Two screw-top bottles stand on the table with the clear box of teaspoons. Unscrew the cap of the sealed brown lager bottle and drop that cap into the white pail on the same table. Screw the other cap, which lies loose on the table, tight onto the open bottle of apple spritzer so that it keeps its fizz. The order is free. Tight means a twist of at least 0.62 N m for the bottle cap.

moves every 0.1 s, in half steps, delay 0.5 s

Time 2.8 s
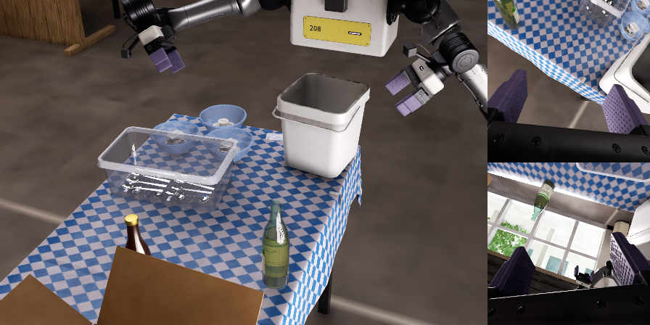C533 R446663616546576454519542589094e423667709 L587672584425566499494495600094e670699617

hold
B504500499
B515500497
B529500494
B543500490
B553500488
B559501487
B561502487
B559502487
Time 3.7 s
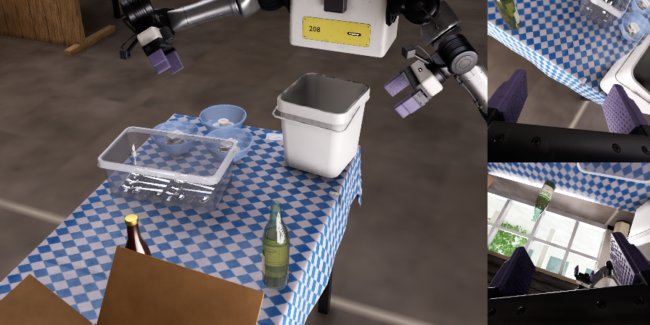C533 R445664615546576454519541589094e422667707 L586673583425566500494494600094e669699614

B553502488
B543503490
B530502493
B513501497
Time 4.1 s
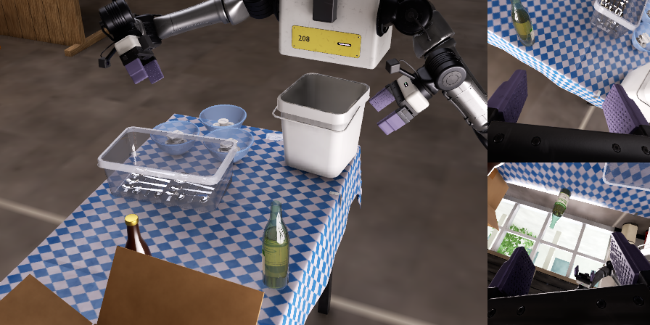C533 R432663597544576452523542588094e414667693 L571672559425566502498495600094e658699592

hold
hold
hold
hold
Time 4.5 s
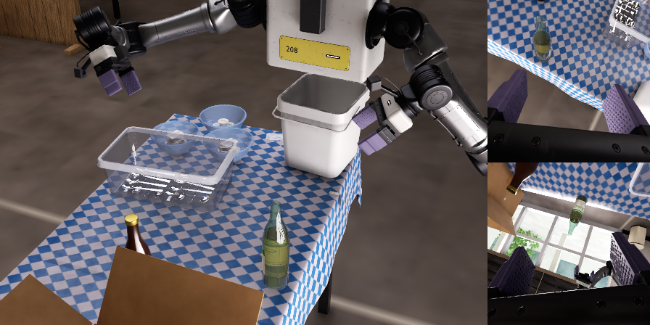C533 R421663581543576451526542587094e405667677 L558672539425566505502495600094e646699567

hold
hold
hold
R500506500 L500506500
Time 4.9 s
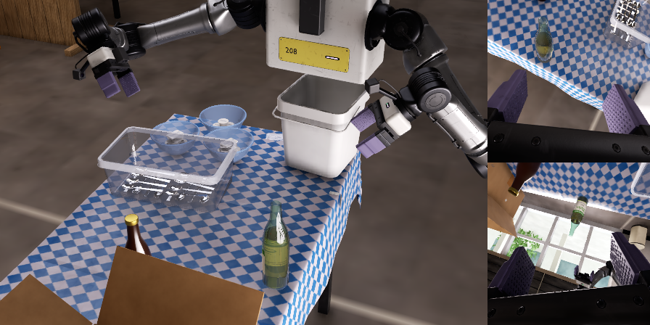C533 R421664581543576451526541587094e404667675 L558673539425566505502494600094e644699564

R500518500e500518500 L500518500e500518500
R500536500e500536500 L500536500e500536500
R500548500e500546500 L500548500e501546502
R500550500e500546503 L500550500e502546506
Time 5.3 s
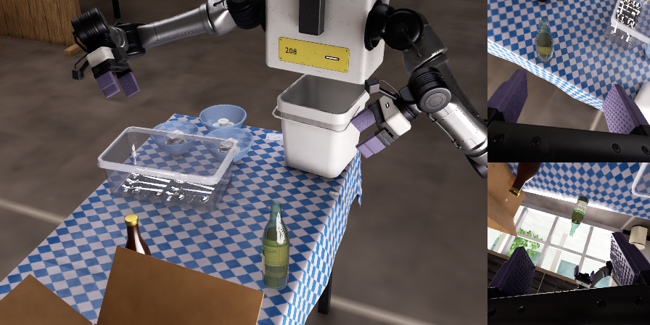C533 R420663580543576451526542587094e404667675 L558672538425566505502495600094e644699564

R500546500e500544503 L500548500e501544504
R500538500e500540500 L500538500e499540498
R500522500e499532496 L500522500e497530490
hold
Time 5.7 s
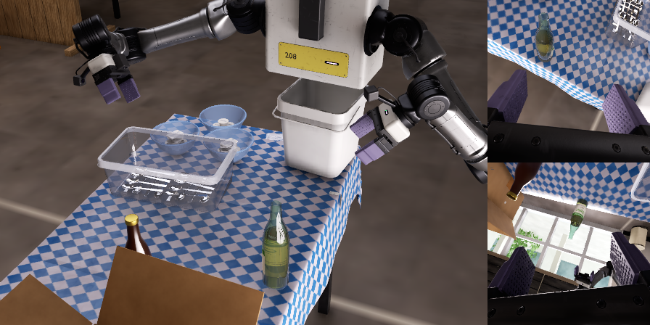C533 R420669580543576451526542587094e404671675 L558678538425566505502495600094e644703564

hold
hold
hold
hold
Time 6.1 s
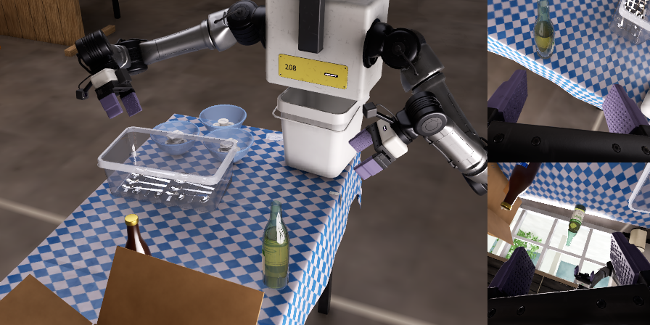C533 R420678580543576451526542587094e404680675 L558687538425566505502494600094e644712565

R501510494499494506496 L498506497
R499522488498488511487 L492512493
R498536481496480518500 L487520490
R499546476494474522485 L485526486
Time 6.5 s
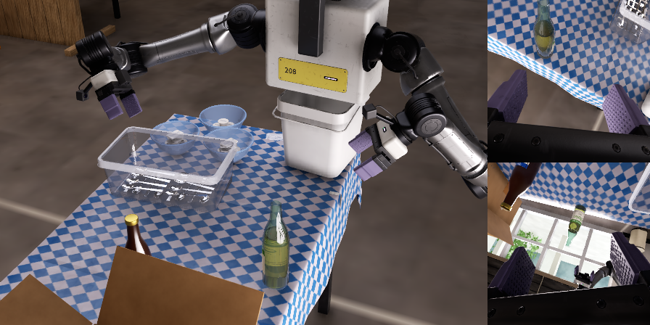C533 R420678580543576451526542587094e404682675 L558687538425566505502495600094e644714564

R500552473495472524500 L484530489500500503500
R498552471496470525491 L483532490499500506500
R500550473496470525500 L484532492499500508500
R501548472495470524491 L484532492500500510500
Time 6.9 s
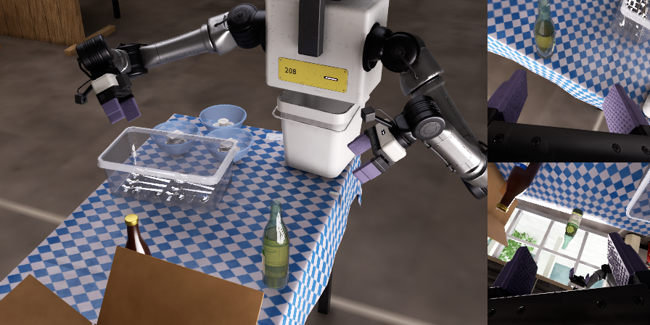C533 R420681579541578453518544588083e404683673 L557689537425566505502495600094e643715564

R503550470497470522500 L486532491501500512500
R502550469497468522500 L486532491500500513500
R502548469497468522500 L486532491498500511500
R503548470498468521500 L486532491498502511500
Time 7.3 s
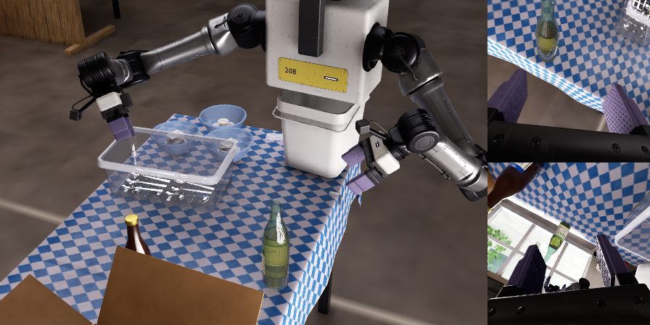C533 R420691574537583458494547588063e406686668 L554695535424564505502495600094e641718566

R504548469500468520500 L486532491500502513500
R506548468500466520500 L487530490500500513500e482528529
R505546466500466520500 L487532490500500513500
R503546468500466520500 L486532491498500511500
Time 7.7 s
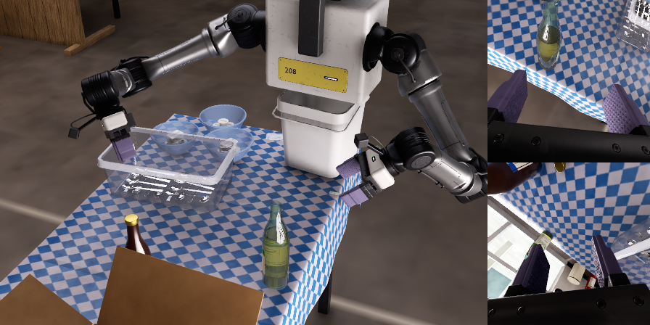C533 R420703566531588464463546581054e408689661 L550702533418557505503495600094e639724571

R506546468502466519500 L486532491498500511500
R508546467502466519500 L487530490500500513500
R508546467502466516500 L488532491500500513500
R506546468502466516500 L487532490498500511500
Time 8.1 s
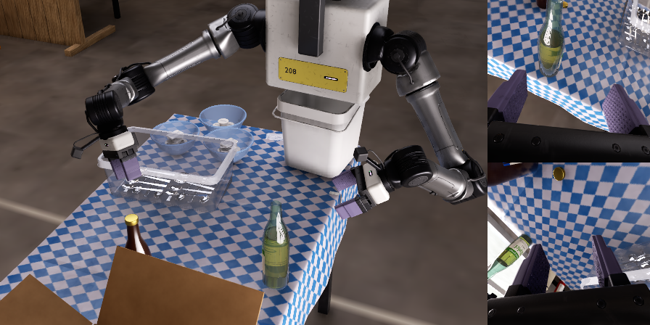C533 R421713560526592471438539568054e410691653 L547709531413549506504496600094e636729577

R506546468502464516500 L487530490500500510500
R506544465504464515500 L487530490501500512500
R508544464504464515500 L486532488500500513500
R509544466504464515500 L486532488498500511500
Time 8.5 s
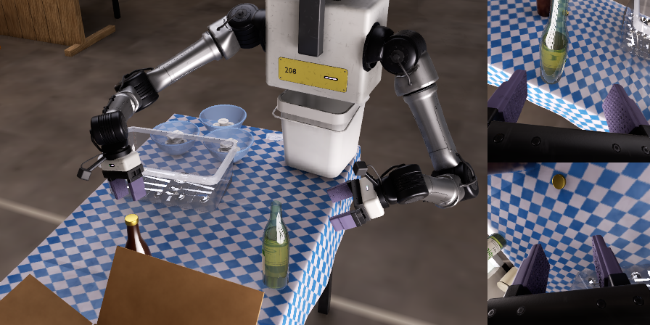C533 R422723553519596478418528550054e414693644 L544716529409541506505497600094e633734581

R509544468505464514500 L484530489498500511500
R508544467507464512500 L484528489498500511500
R508546467507464512500 L484528489500500513500
R509544468507464512500 L482528489500500513500
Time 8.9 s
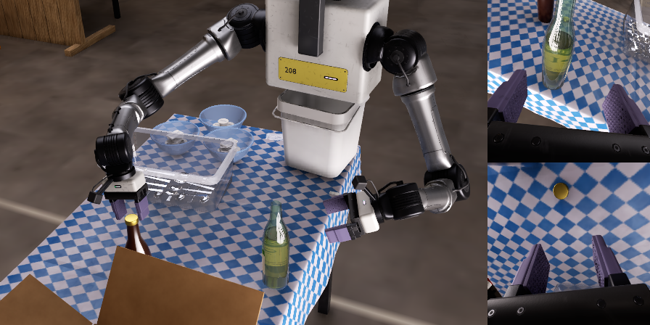C533 R423732546515598484406519530054e419693635 L542722527406534506505497600094e629737585

R508542471507466510500 L481526492498500511500
R506542475507470510500 L480522493499500508500
R504534482506476508500 L481514494500500507500
R504526489504482505500 L485508496499500506500
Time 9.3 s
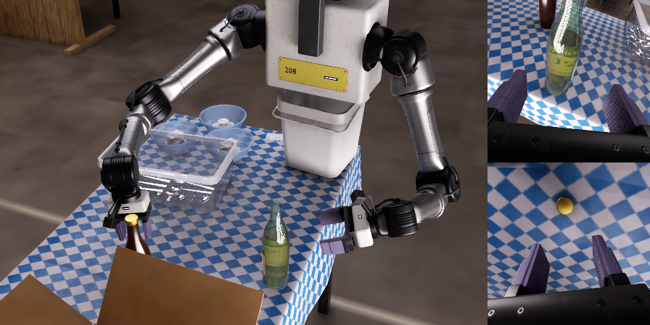C533 R425741539509599491400509504054e426694625 L538728524404526506506499600094e625740588

R501514494501490502500 L490504500e484506505
hold
R500500500
hold
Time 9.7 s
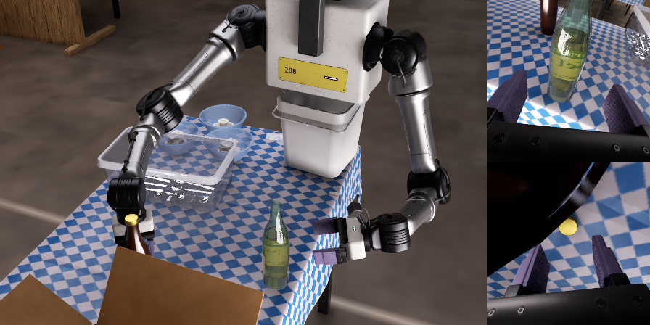C533 R427752533502600499403501477054e435693614 L534734522402517506506500600094e619742589

hold
hold
R500516500 L470502503
R500532500 L438506504
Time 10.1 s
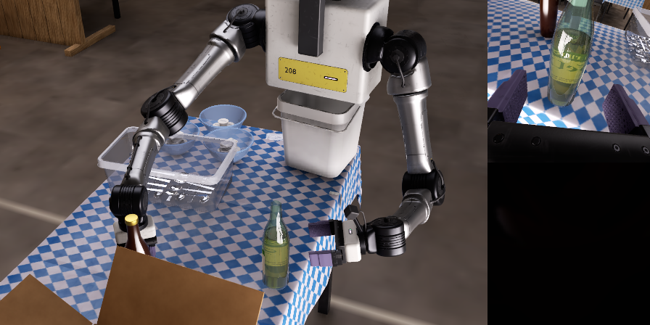C533 R427754532500600500405501470054e439693611 L532735522401515506506500600094e616743590

R499542498 L416510505501500502500
R498542497500500503489 L414512505501500502489
R502536499 L428510504500500500500
R501526502500500500500 L452506503
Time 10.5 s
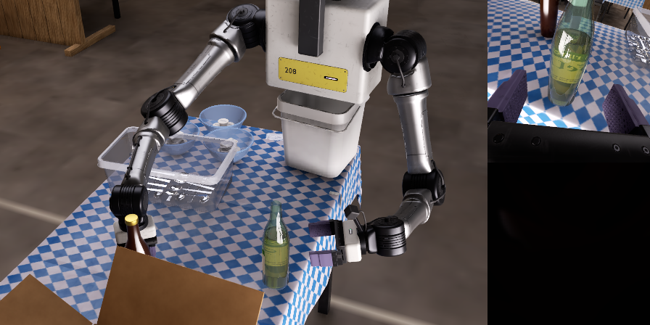C533 R427754531500600500404500470054e439693611 L532735522401515506506500600094e616743590

R500516500 L472504503
R500508500 L484502502
R502504499 L493502500
hold
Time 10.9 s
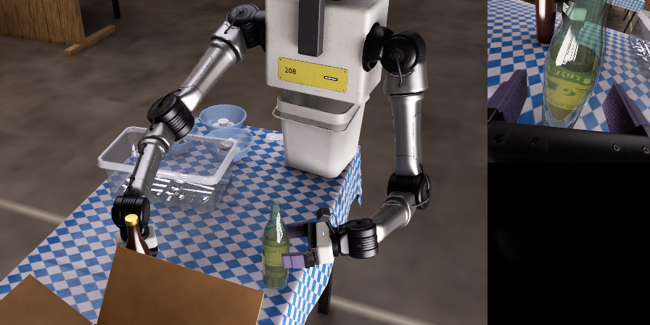C533 R427763531500600500404500470054e443696609 L514737523401514506506500600094e606744588

L502500499
R503504500500500500460 L502500499500500500460
R503504500500500500460 L502500499500500500460
R503504500500500500460 L502500499500500500460
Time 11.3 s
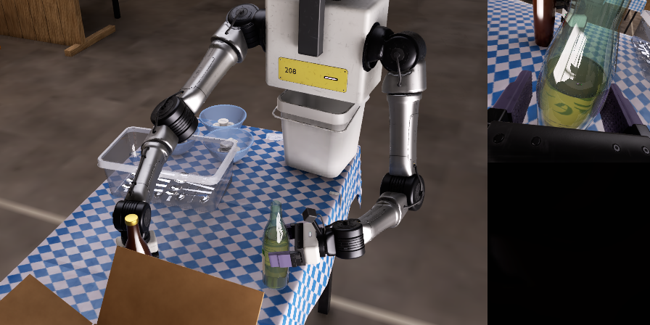C533 R427766531500600500404500470043e446696607 L509738524401515506506500600083e601744587

L502500499500500500460
R501504502500500500464 L502500499500500500490
L502500499500500500490
L502500499500500500490
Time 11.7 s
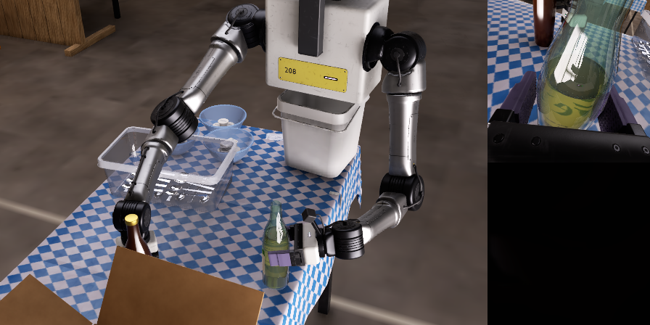C533 R427766531500600500404500470043e446696607 L508738524401515506506500600069e600744587

hold
hold
hold
hold
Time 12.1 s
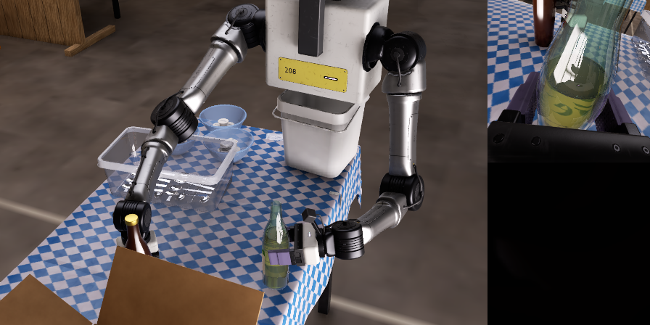C533 R427766531500600500405500470028e446696607 L508738524401515506506500600065e600744587

R500494500497494500500
R500482500493486500500
R501466502487476502500e446498541
R505454506484470505500
R508450511482466506500
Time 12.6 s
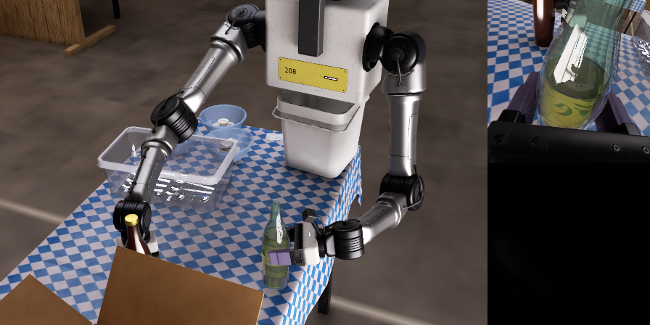C533 R427766531500600500405500470027e446696607 L508738524401515506506500600065e600744587

R514450512482466506500
R515454514483466508500
R518456514484466509500
R522458516484466509500
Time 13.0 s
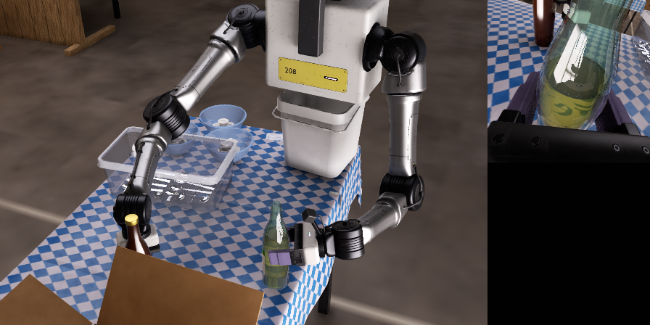C533 R427761532499600493409496459027e440697612 L508738524401515506506500600065e600744587

R525458516486466511500
R528458517487466512500
R531458514487464512500
R534460512488464514500
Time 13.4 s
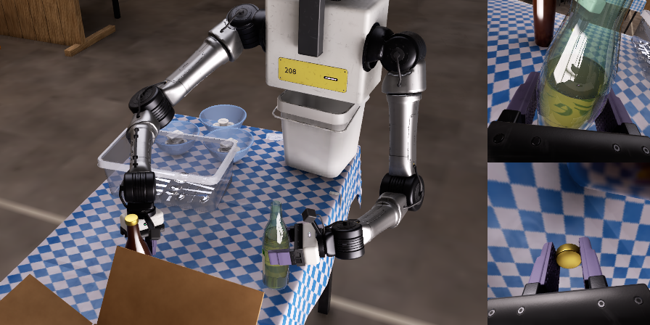C533 R430750534496598480423484438027e428696623 L508738524401515506506500600065e600744587

R536462511489466516500
R538462511489466516500
R540462510492466516500
R542462506495466516500
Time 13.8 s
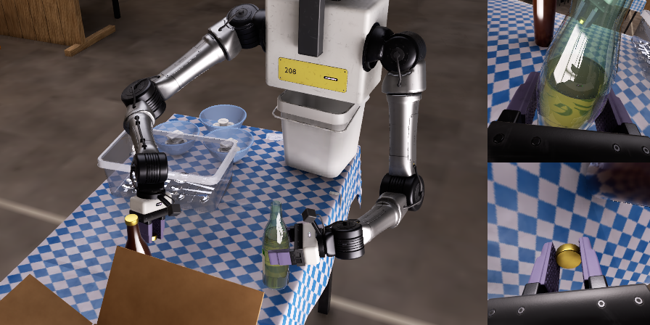C533 R436741538494595468443471423027e421694631 L508738524401515506506500600065e600744587

R544462502495466516500
R544464502496466518500
R546466501499466518500
R549464498499466518500
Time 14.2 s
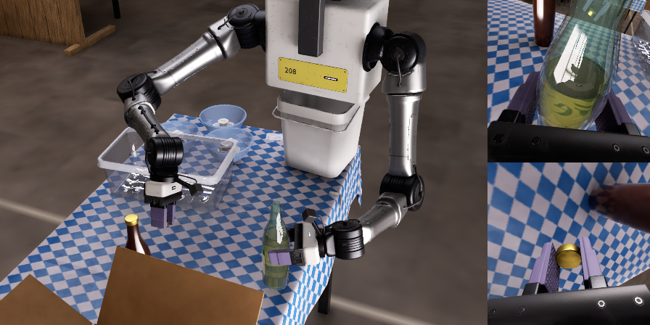C533 R443733541493591459468459415027e418691635 L508738524401515506506500600065e600744587

R548464497500466517500e505470474
R548466497503466518500
R548468494506466518500 L500500500
R550470493508464517500
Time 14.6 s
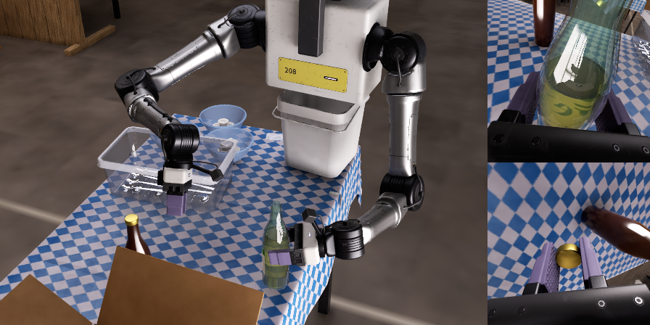C533 R453725542492589454496454411027e417688634 L508738524401515506506500600065e600744587

R548470491508464517500
R547470489509466516500
R549470488511466514500
R549472488512466513500
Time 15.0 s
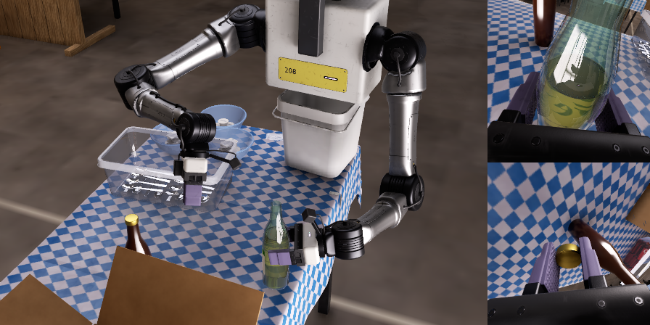C533 R463718541492588453525456413027e418682629 L508738524401515506506500600065e600744587

R548474487512466513500
R546474485514466512500
R546474485516466511500
R545476486516466511500
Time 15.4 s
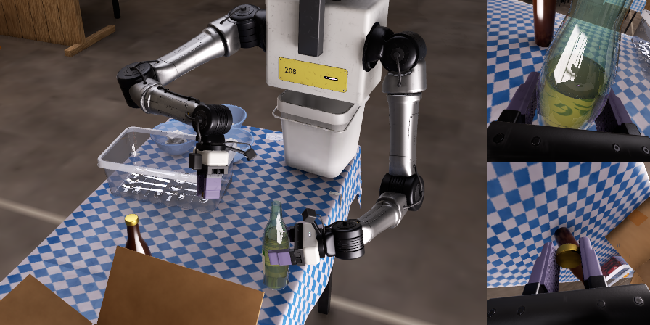C533 R472712539493590456548465420027e422676621 L508738524401515506506500600065e600744587

R544478485516466508500
R544478482518466507500
R544478482518466507500
R544478482516466505500
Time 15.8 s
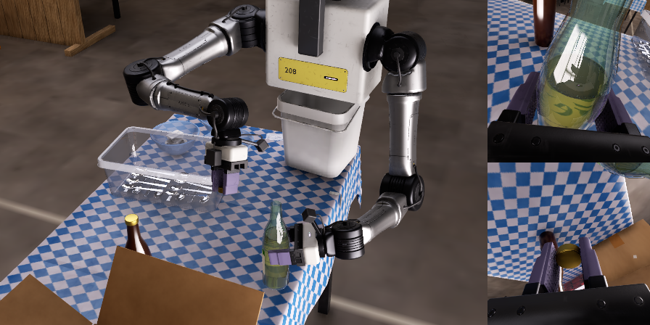C533 R484706536494593465572480434027e428670612 L508738524401515506506500600065e600744587

R544480482518466504500
R543482480520466503500
R543484480518468501500
R540486480516468501500
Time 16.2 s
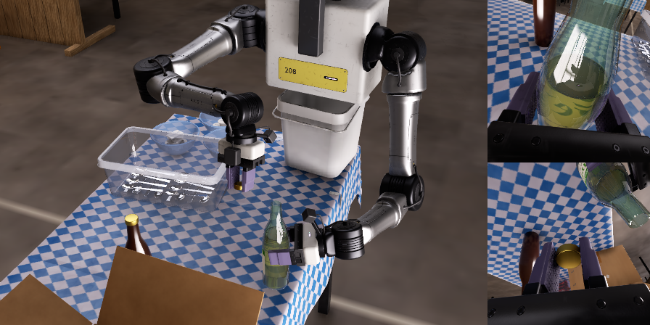C533 R493701532496597476588492453027e437664603 L508738524401515506506500600065e600744587

R538490481514470499500
R532498483512478499500
R525506486509484498500
R514506492504490499500
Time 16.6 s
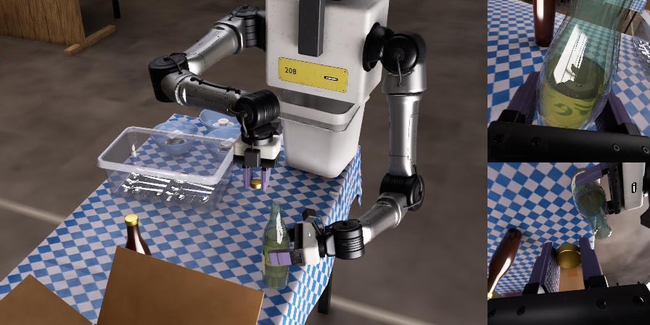C533 R502697528498599489597499476027e448660595 L508738524401515506506500600065e600744587

hold
hold
R502518499
R506534501
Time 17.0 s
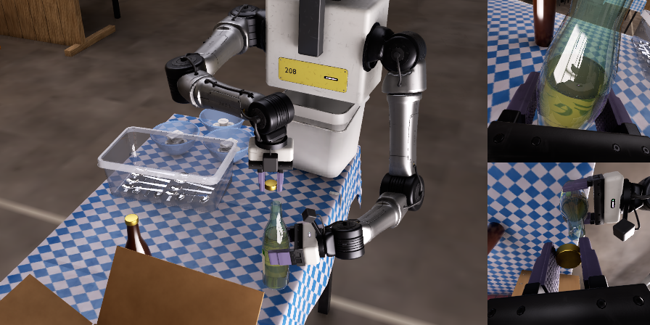C533 R510695524500600498600500495027e459658590 L508738524401515506506500600065e600744587

R506538501
R504532499
R502524499
R500516500
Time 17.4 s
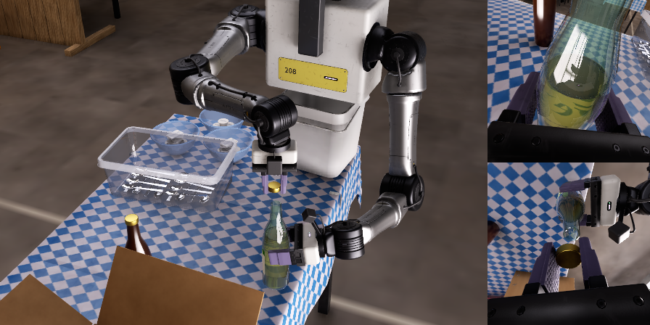C533 R511696524500600500600500498027e462658589 L508738524401515506506500600065e600744587

R500510500e498500501
Re502496499 Le495502504
R500506500
hold
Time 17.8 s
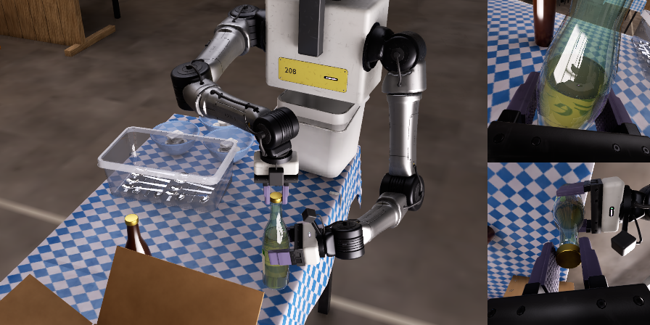C533 R512704524500600500600500498027e463662589 L508738524401515506506500600065e600744587

hold
R500506500501522502500
R500506500501548502500
R500506500500574503500
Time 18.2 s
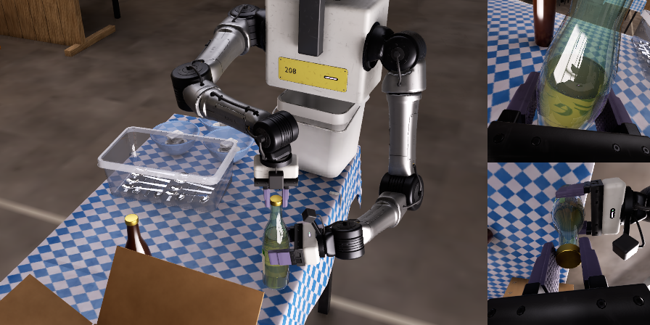C533 R512705524501600500600499498027e463663589 L508738524401515506506500600065e600743587

R498506501500592503500
R498506501501600502500e502502499
R498506501501602502500
R498506501501604502500
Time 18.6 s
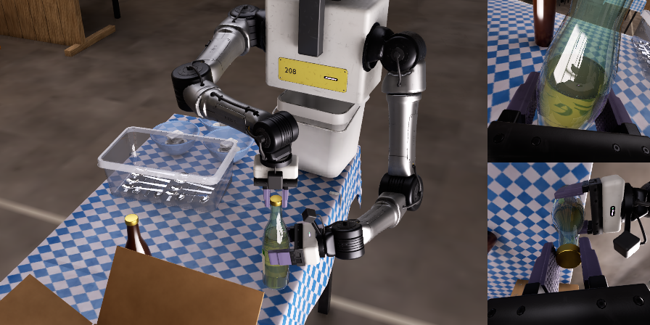C533 R512705523501600500600499492027e463663589 L508738524401515506506500600065e600744587

R500506503501604502500
R498506501501602502500
R498506501503604500500e503506500
R500506503503604500500
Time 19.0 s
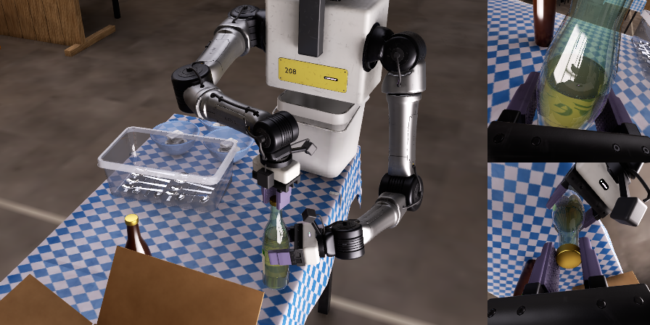C533 R512705523501600500571499429027e463664589 L508738524401515506506500600065e600744587

R500506503503604500500
R500506503503604500500
R500506503502604499500
R500506503502602499500e500504500
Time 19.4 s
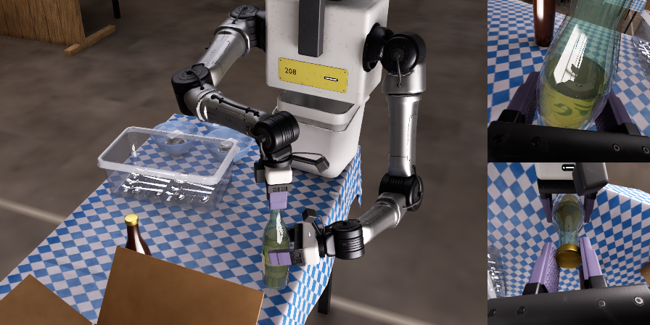C533 R512705523500600499504499400027e463666589 L508738524401515506506500600065e600744587

R500506503502602499500
R500506503502604499500
R501506504502604499500
R500506503502604499500
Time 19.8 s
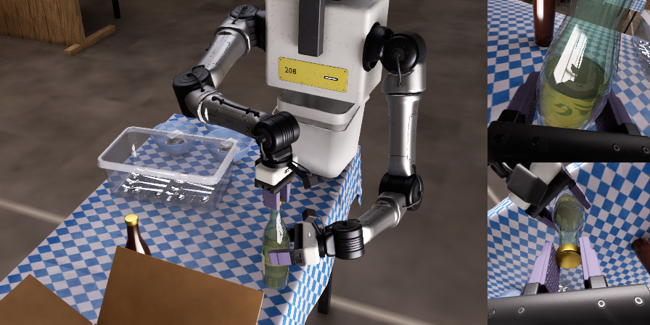C533 R512705523500600499434499425027e464667589 L508738524401515506506500600065e600744588

R500506503502602499500
R500506503500602497500e500510500
R502506503500604497500
R502506503500604497500
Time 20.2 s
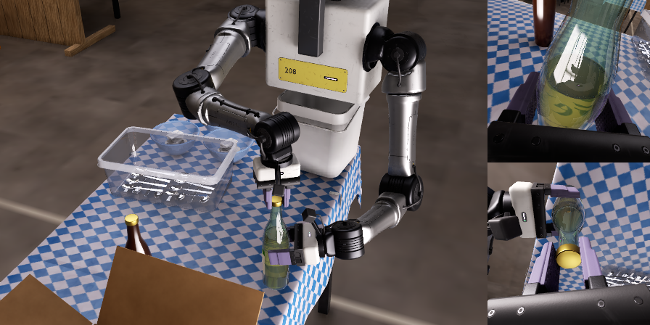C533 R512705523499600499402499481027e464668589 L508738524401515506506500600065e600744587

R501506502499602498500
R501506502499592498500
R501506502499580498500
R501506502499564498500
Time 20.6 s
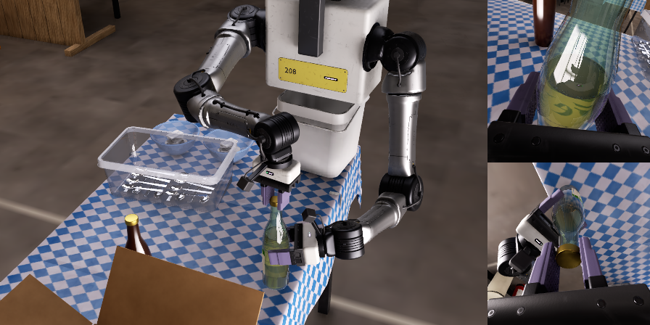C533 R512706523499600500420500560027e465671589 L508738524401515506506500600065e600744587

R501506502499552498500e498506501
R501506502499540498500
R501506502500532500500
R503506500500520500500 L502500499
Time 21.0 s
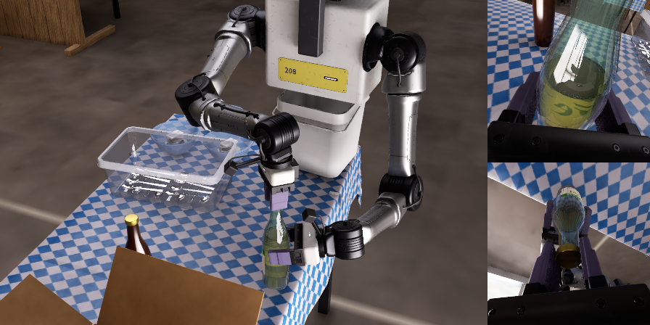C533 R512706523500600500477500597027e466673589 L508738524401515507507500600065e600744587

hold
hold
R501500502500500500500
hold
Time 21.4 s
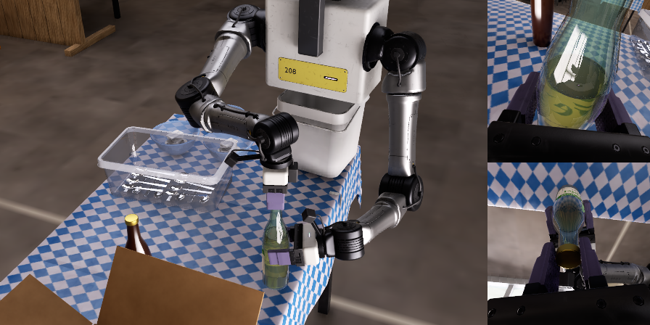C533 R512706524500600500508500600027e466674589 L508738524401515508508500600065e600744587

hold
hold
R500500500500504500527 L502500499502496499529
hold
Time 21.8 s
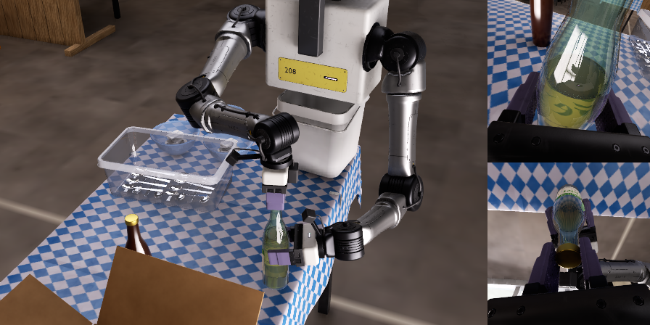C533 R512706523500600500512500599028e466675589 L508738524401515508508500600065e600743587

hold
hold
hold
hold
